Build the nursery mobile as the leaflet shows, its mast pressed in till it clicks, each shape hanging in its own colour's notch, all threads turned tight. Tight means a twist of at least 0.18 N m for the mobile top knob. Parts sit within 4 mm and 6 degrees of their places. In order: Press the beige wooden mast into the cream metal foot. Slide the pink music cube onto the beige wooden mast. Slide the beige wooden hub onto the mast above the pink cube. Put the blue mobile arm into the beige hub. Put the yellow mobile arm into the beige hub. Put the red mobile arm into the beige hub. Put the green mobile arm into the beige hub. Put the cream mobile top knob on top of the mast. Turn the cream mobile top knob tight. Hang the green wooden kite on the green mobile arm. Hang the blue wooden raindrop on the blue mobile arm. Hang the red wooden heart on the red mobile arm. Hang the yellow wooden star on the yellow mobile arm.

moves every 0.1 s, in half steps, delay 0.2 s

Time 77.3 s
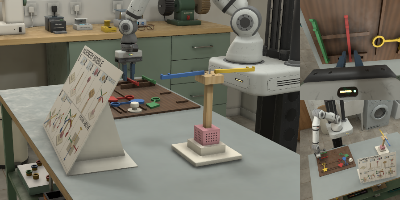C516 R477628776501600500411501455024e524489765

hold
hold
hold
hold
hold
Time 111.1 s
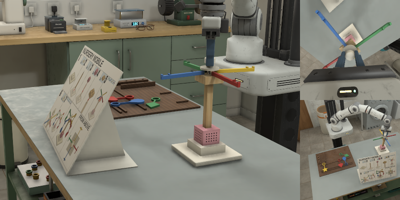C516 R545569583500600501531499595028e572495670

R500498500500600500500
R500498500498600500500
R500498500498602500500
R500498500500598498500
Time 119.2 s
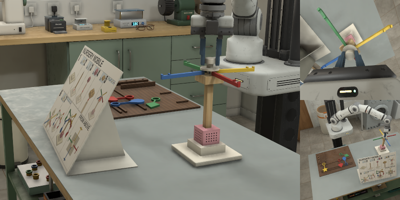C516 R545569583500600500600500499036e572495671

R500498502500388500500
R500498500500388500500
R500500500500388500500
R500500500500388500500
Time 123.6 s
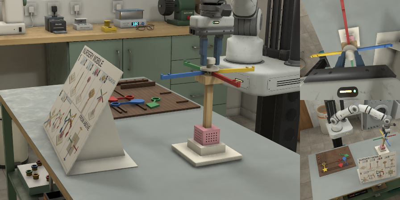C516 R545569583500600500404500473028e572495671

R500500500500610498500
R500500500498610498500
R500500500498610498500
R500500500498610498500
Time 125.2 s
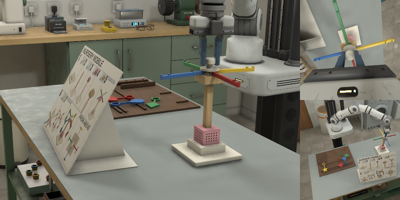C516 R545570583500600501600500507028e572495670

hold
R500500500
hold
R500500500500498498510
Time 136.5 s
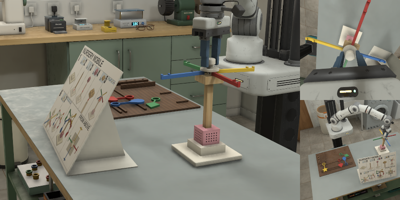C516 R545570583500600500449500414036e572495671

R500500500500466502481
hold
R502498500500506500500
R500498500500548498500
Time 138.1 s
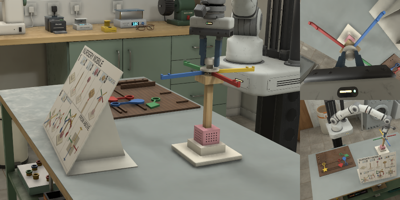C516 R545570583500600501412499547027e572495670

R502498500498610498500
R502498500498610498500
R502498500498610498500
R502498500498608500500
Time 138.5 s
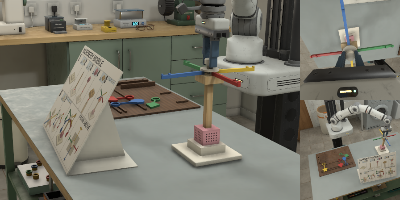C516 R545570583500600501483499598027e572496670

R502498500498604500500
R500498500498580500500
R500498498498552500500
R500498498498524500500
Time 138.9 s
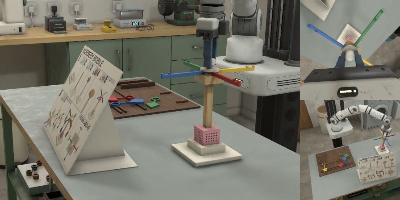C516 R545570583500600501556499583027e572496670

R500498500498508502500
hold
hold
R500498498500514500500
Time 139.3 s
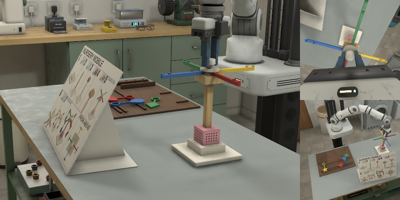C516 R545570583501600501569499572027e572495670

R500498498500530500500
R502498500498538502500
R502498500498538502500
R500498498500538500500
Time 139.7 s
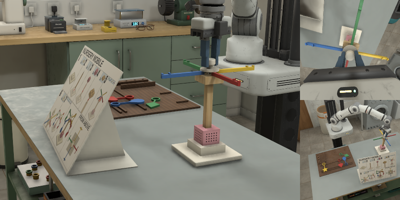C516 R545570583501600501576499565027e572496670

R500498498500538500500
R500498500498538500500
R500498500498534500500
R500498500500522500500
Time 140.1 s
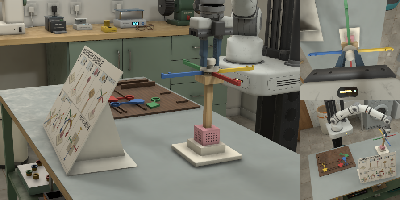C516 R545570583501600501593499537027e572495671

hold
hold
R500498500500498500510
R500498500500488500509
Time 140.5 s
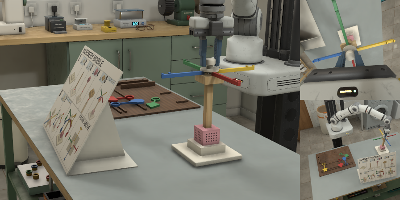C516 R545570583501600501597499525027e572495671

R500498500500452502500
R502500500500416502500
R502500500500400500500
R500500500500396500500
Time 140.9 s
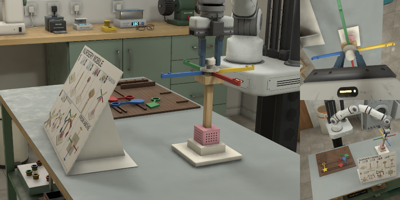C516 R545570583500600500592500539036e572495671

R500500500500394500500
R500500500500394500500
R500500500500396500500
R500500500500396500500
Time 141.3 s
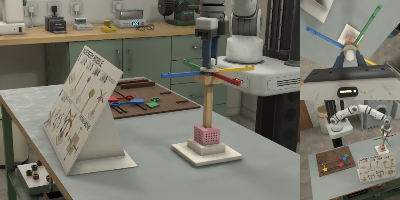C516 R545570583500600500530500595036e572495671

R500500500500394502500
R500500500500394502500
R500498502500396500500
R500498502500396500500
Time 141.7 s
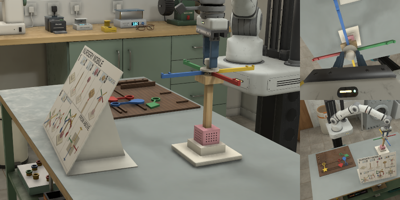C516 R545570583500600500464500593036e572495671

R500500500500394500500
R502500500500394502500
R500500500500396502500
R500498500500396502500
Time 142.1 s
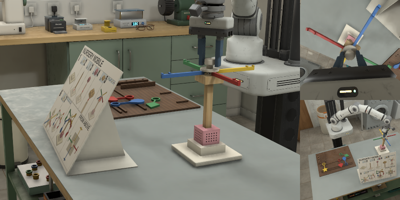C516 R545570583501600500405501532036e572495671

R500500500500394500500
R500500500500394500500
R500500500500396500500
R500498500500396502500
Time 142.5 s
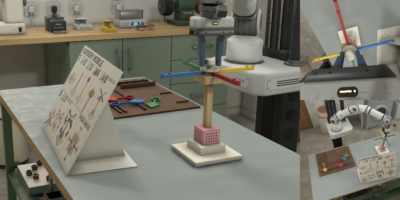C516 R545570583500600500406500465036e572495671

R500500500500396502500
R502500500500394502500
R500500502500394500500
R500498500500396500500
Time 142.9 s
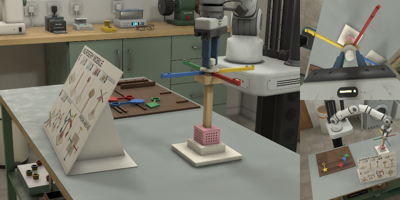C516 R545570583500600500467500406036e572495671

R500498500500396500500
R500500500500394502500
R500500500500394502500
R500500500500402500500
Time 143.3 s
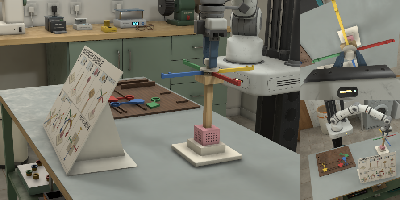C516 R545570583501600501543500410036e572495670

R500500500500432500500
R500500500500466500481
hold
R502498500500504500500
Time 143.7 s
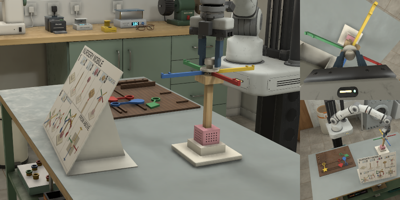C516 R545570583500600501585500447036e572495670

R500498500500528500500
R500498500500552500500
R500498500500566500500
R502498500500568500500
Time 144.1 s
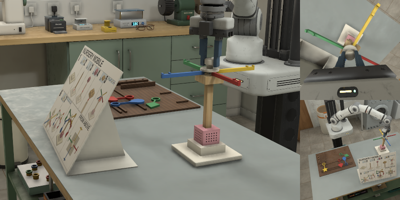C516 R545570583500600501583500444028e572495670

R502498500500568500500
R502498500500566500500
R502498500500566500500
R500500500500476500500
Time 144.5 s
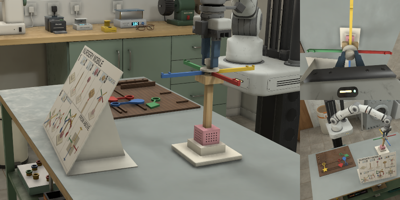C516 R545570583500600501547501412028e572495670

hold
hold
hold
hold
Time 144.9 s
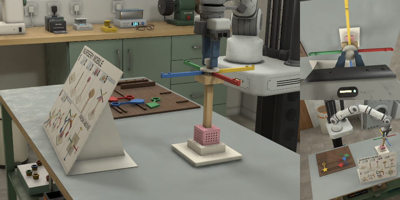C516 R545570583500600501545501411028e572495670

R502500500500508500500
R502500500500516500500
R500500500500522500500
R500500500500524500500
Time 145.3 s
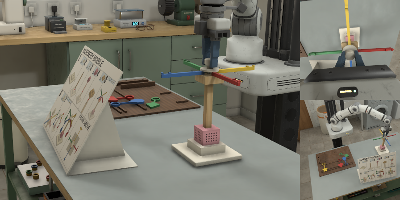C516 R545570583500600501542501409028e572495670

R500500500500530500500
R502500500500532500500
R502500500500522500500
R500500500500510500500
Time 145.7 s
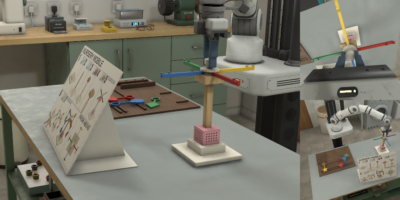C516 R545570583500600501525501403028e572495670

hold
hold
R502500500500502500522
hold
hold
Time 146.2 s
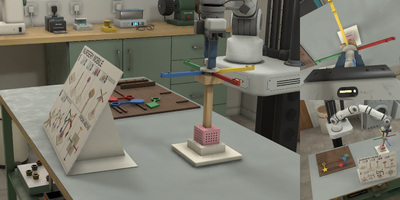C516 R545570583500600501518501402028e572495670

R500498500
hold
hold
hold
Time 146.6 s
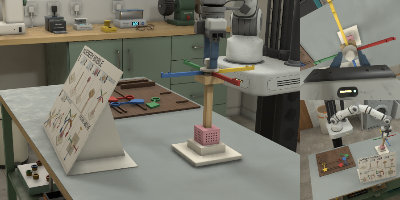C516 R545570583500600501518501402050e572495670

hold
R500484500
R500464502
R497442514498506498500
R493432531495514495500
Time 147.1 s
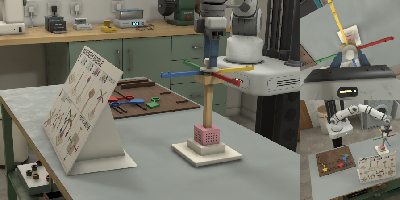C516 R545568583500600501518501402050e572495670

R486446563494522490500
R478470591492528488500
R475492605491532486500
R475506607491532486500
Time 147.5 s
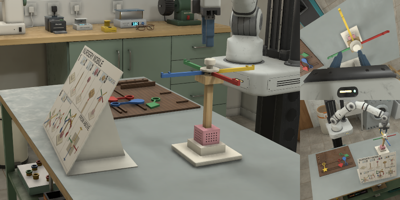C516 R543556592505600497506497400050e572487679

R475516605490532488500
R473522603490532488500
R473526603491532486500
R471530602493532486500
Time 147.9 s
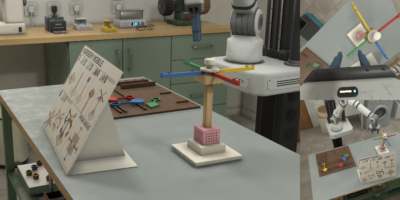C516 R537559618513598485478488403050e572470703

R472534600493532486500
R472536600490532488500
R472538598490532488500
R472540598493532486500
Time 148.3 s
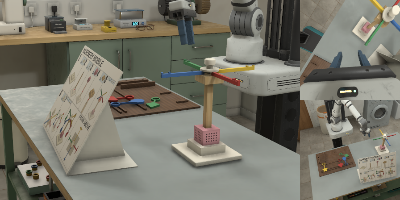C516 R532565637518595476457486411050e572465714

R473542596493532486500
R472542598492532488500
R470542598492532488500
R471544596491532486500
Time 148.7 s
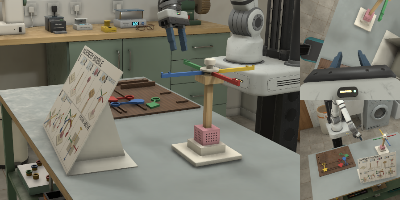C516 R526575660520591463433486428050e571462727

R471546596491532486500
R471546596492532488500
R471544596492532488500
R469544596493532486500
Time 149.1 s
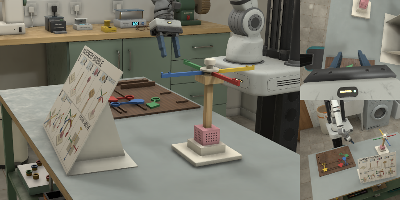C516 R520584681519585452416489447050e564463733

R466544597491532486500
R468542597490532488500
R469538596492532488500
R471534588492528488500
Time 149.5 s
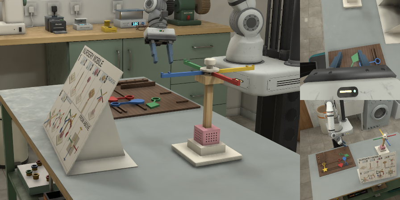C516 R514592699515580442406494467050e556465739

R477526567494522490500
R484516544497514493500
R493506521
R497502505502502500500
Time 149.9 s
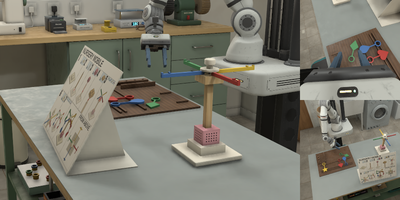C516 R508599716509576435401500485050e545470750

R500500500
R502498498500500500500
R500498500
hold
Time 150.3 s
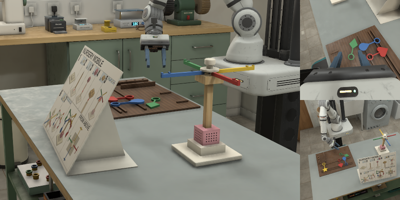C516 R508599717509576436401501487050e544471751

R500500500
hold
R500504500
R500516500e500516500
R500530500e502532498
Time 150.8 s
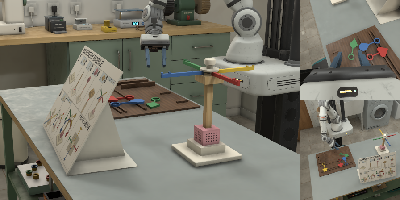C516 R508599717509576436401501487050e544471751

R500544500e500544500
R500552500e492548500
R500552500e492548500
R500546500e498544500
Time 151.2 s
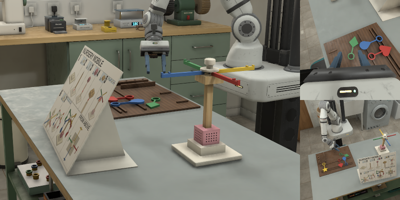C516 R508608717509576436401501487050e543480752

R500540500e502542498
R500540500e502540498
R500540500e502540500
R502534500e506538499
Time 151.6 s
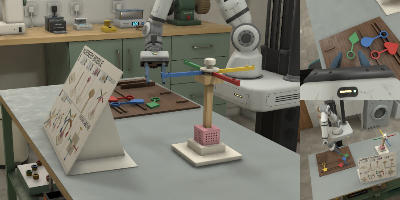C516 R508618717509576436401501487050e543489752

R500520500e513526499
hold
R500500500
hold
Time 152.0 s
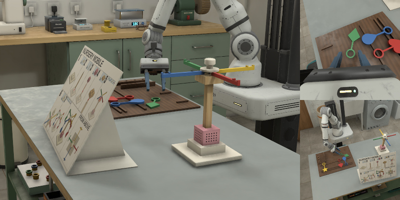C516 R508623717509576436401501487050e545495751

hold
hold
R501508496
R502516492
R501528488
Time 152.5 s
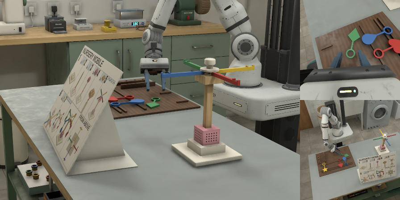C516 R508623717509576436401501487050e544495751

R501534486
R501532488
R502522492
R501510496
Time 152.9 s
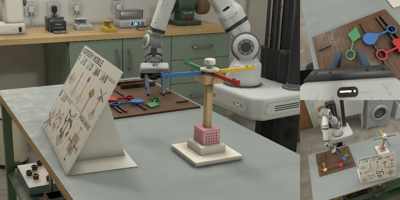C516 R508628715509576436401501487050e540498751

hold
R500500500502500500474
hold
hold
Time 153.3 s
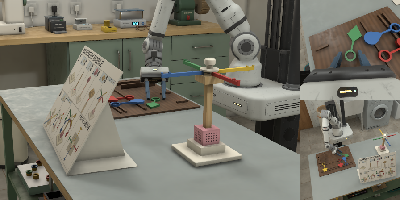C516 R508631714509576436401501487050e537499750

hold
hold
hold
hold
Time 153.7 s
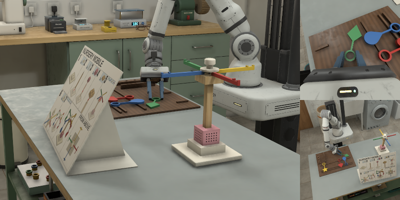C516 R508631714509576436401501487034e537499750

hold
R500486500500502498500
R500470498499504496500
R503454495500510490500
R503446486502518480500
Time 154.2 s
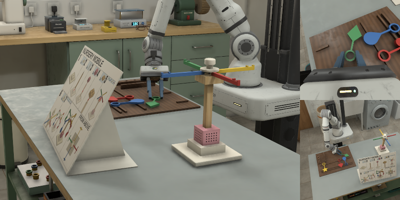C516 R508628714509576436401502488034e540498750

R505446477504524474500
R507448467504526474500
R511450461504526474500
R511454457504526472500
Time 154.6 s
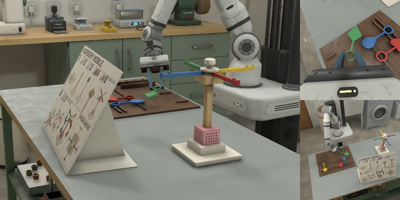C516 R509618710511576436401517502034e547493748

R510458453504526472500
R511462451504526472500
R511464451504526472500
R511466451502526472500
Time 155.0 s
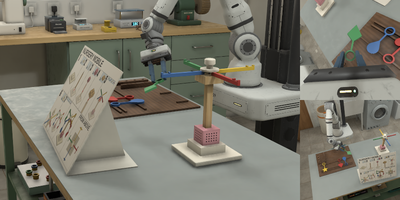C516 R512608700515576437410537524034e558488742

R511468449502528474500
R511472449504528474500
R511472449504526472500
R511472451504526472500
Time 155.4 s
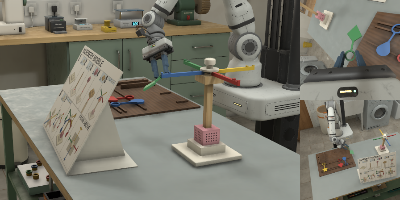C516 R514601689517575436426553542034e563486739

R511474451502526472500
R511476451502526474500
R511478451504526474500
R511478451504526472500
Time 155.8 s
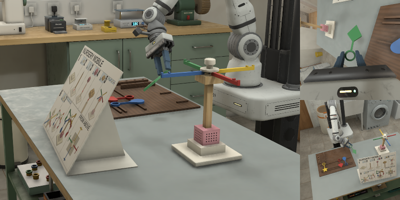C516 R516595678520573434448564556034e566486737

R511478451504526472500
R508480453504526472500
R510480453504526474500
R510480453504526474500
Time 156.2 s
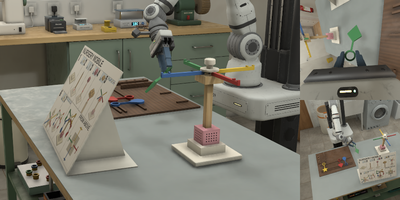C516 R518591668522571433474570566034e568485734

R510480455502526472500
R508482455502526472500
R508482455504526474500
R510482455504526474500
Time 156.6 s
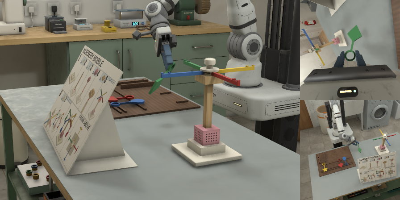C516 R520587659523569431498571570034e569485732

R510482455504526472500
R507484457504526472500
R507484457504526472500
R509484457504526474500
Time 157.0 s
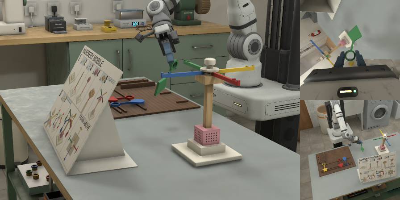C516 R522584649523567429526566571034e569485730

R510484455504526474500
R507486457504528472500
R507486457504526472500
R507486457504526474500
